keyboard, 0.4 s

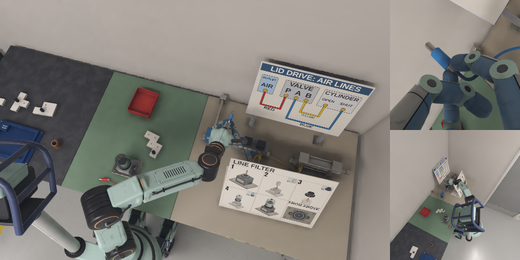R 127 1071 473, 36 44 82, -18 90 -40, 16, tips 0 29 103, 9 -2 142, -10 0 143. Base. Camera 1408, 0 92 38, 100 0 0

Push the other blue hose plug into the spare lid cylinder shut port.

> d48 r77 s7 k4 q1 l11 x3
